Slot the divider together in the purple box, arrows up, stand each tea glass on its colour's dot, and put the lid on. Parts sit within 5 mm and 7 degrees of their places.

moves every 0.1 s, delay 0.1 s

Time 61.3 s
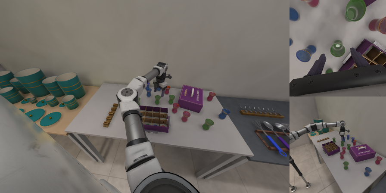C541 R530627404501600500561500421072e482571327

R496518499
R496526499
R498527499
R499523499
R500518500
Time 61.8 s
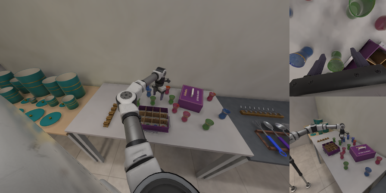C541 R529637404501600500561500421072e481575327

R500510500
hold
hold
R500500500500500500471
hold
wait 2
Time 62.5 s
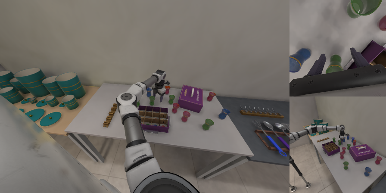C541 R529641404500600500561500421072e481578327

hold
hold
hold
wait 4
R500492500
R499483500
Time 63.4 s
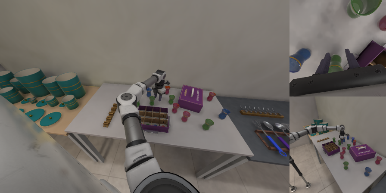C541 R529641404500600500561500421043e481578327

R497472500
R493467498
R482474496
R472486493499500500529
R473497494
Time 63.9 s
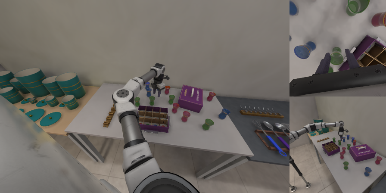C541 R524628403501600501561500421043e478572326

R481500496
R491501497
hold
hold
hold
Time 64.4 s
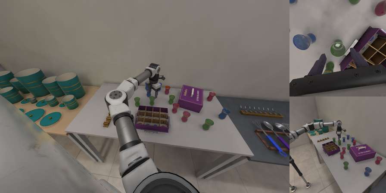C541 R517628401501600500561499421073e471571323

hold
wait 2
R499509500
R498517499
R498524499
R499525499
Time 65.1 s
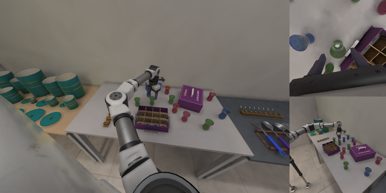C541 R517632401501600500561499421072e471573323

R500522500
R500517500
R500509500
hold
R500500500
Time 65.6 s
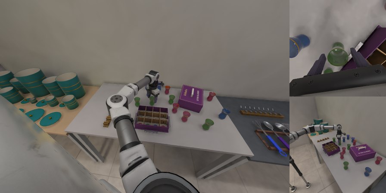C541 R517641401501600500561499421072e471577323

R500500500501500500471
hold
hold
hold
hold
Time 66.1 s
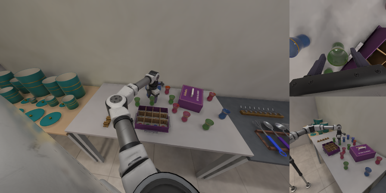C541 R517641401500600501561500421066e470577323

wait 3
R500500500500500500492
hold
hold
R500491500
R500480500
R500466500
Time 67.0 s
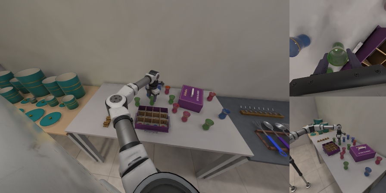C541 R517639401501600501561500421050e470577323

R499460497e499482499
R497462485e488483493
R494471470499500501500e476487486
R491484456
R490495448
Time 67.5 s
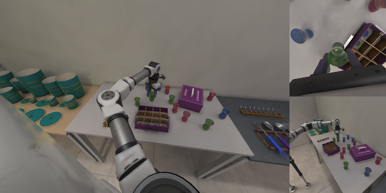C541 R515622393500600501561501421050e465569320

R489501443
R489502442
R489502442
R490502444
R490501447
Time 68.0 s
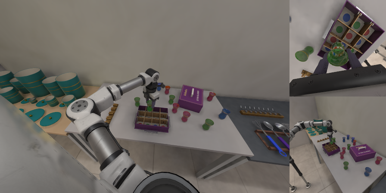C541 R510622366500600501561501420050e446567305

R491501451
R493501462
R496501475
R498501488
hold
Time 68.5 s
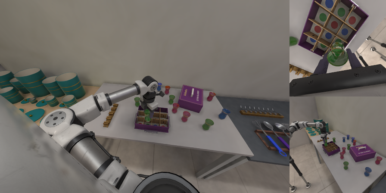C541 R506622347500600501561501421050e435567292

R500500499
hold
hold
R500508501500500499500e499509500
R499517502
R499527501
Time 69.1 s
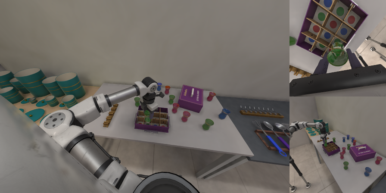C541 R506624346501600500561500421050e435568291

R499530500
R500528500
R500522500
R501516500
R500511500500500500510
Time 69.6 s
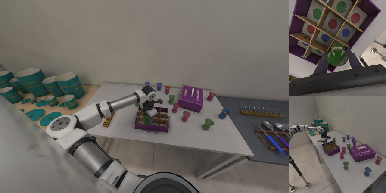C541 R506637347501600500561500421050e434575291

R500506500500500500508
hold
hold
hold
hold
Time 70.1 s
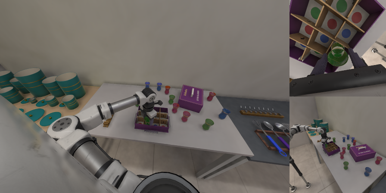C541 R506639347501600500561500421058e434576292

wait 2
R500490500
R499479502
R496469509500498500500
R492468520500495500514
R486478536500492500500
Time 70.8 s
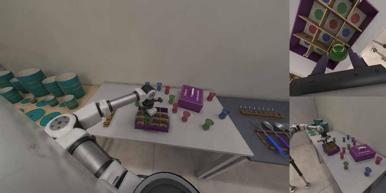C541 R505632348501600500561500421058e434573292

R480492547500489500500
R477500554500487500500
R477501555500487500500
R477501556500487500500
R476502555501487500500
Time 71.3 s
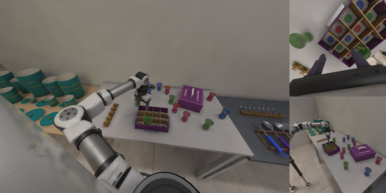C541 R496626370501600500575499434072e440570299

R477502553501488501500
R479501549501489501500
R485501538501491501500
R489501525501494500500
R495501512
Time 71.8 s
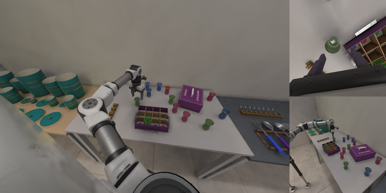C541 R486627394501600499587499450072e452571311

R498500505
R500500501
hold
hold
R501509500
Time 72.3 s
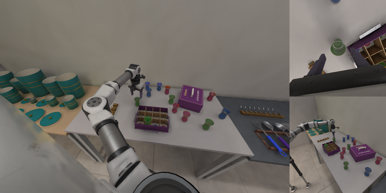C541 R484627398501600500588499452072e454571313

R501518500
R501525500500499501500
R501526500
R501522500
R501518500
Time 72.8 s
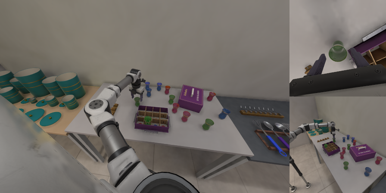C541 R485637398500600500588500453072e454575313

R500510500
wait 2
R500499500500500500471
hold
R500500500
hold
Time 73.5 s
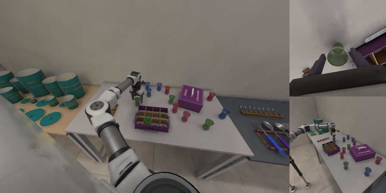C541 R485640398500600500588500453072e454577313

hold
hold
hold
hold
R500491500500500500493
R500480500
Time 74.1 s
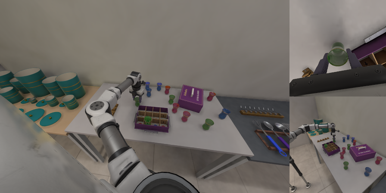C541 R485640398500600500588500453050e454577313

R500466500e499488498
R500458499e501484500
R500454498500501500500e501478499
R502456494500502500500
R506467479500508500500
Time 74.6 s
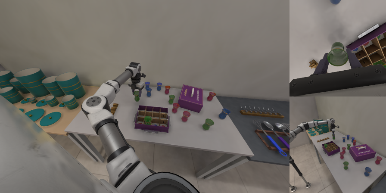C541 R485622397500600500588500452050e454570312

R510481461500513500500
R512493449499517500500
R514499445499519499500
R514502447499518499500
R512502452499516500500
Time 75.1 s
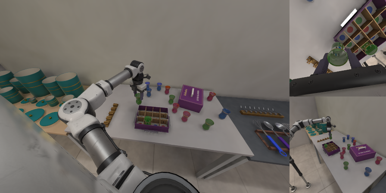C541 R490614376500600501573500431050e443564302

R510501463499513500500
R507501475499509500500
R503502487
R501501496
hold
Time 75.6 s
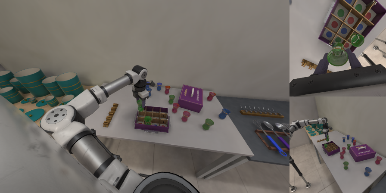C541 R494615363500600500561500421050e437565293

hold
hold
R500509499500501499500
R500518499
R500527499
R500530500
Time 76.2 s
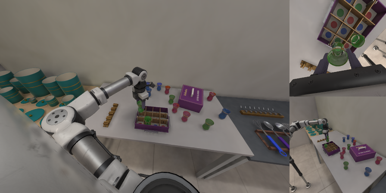C541 R494618363501600500560499420050e436567293

R500533500
R500532500e499520501
R500528499
R500523499
R500517500
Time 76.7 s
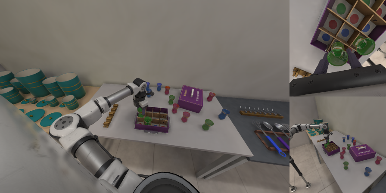C541 R494635362501600500560499420050e435577293

R500511500500500500510
R500505500500500500508
R500502500
hold
hold
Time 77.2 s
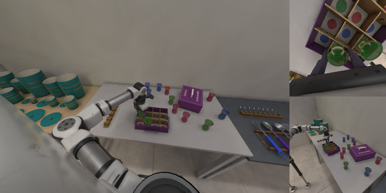C541 R494641362501600500561499420058e435579293

hold
R500491500
R501481500
R506470501
R515467503500500500514
R530476507
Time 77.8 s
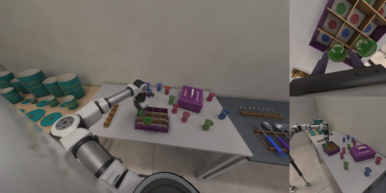C541 R495634363501600500561500420058e436576294

R544490511
R552499513
R553501513
R553501512
R553501512
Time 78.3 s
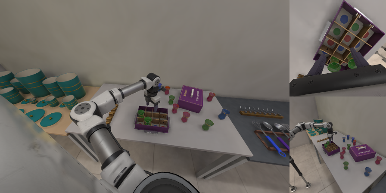C541 R515628368501600500561499420072e448572308

R553501512
R553501512
R553501513501500500500
R552501513
R549501512
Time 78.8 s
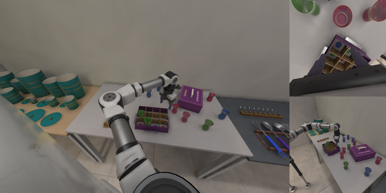C541 R542629374501600500561499420072e468572322

R544500510
R534500508
R523500505
R511500503
hold
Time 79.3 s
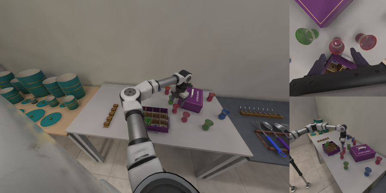C541 R562629378500600500561500420072e486572329

hold
hold
R499508501
R499517503
R499524503
